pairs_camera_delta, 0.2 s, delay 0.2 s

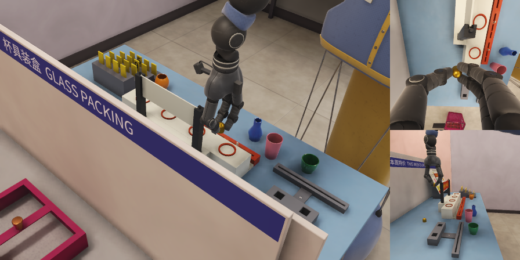R 63 -15 1089, -4 74 67, 65 -49 58, 8, tips 0 -15 176, 15 13 177, -15 16 178. Base. Camera 942, 6 -75 -65

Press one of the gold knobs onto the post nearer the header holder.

position x=-41 y=-71 z=+17 rotation rx=+0.8 ry=+0.4 rz=-0.4 grip=-8 thumb thumb_x=+0 thumb_y=+21 thumb_z=-10 index index_x=+0 index_y=-15 index_z=-6 middle middle_x=+0 middle_y=-20 middle_z=-8 | base forward=+0 left=+0 turn_left=+0.0
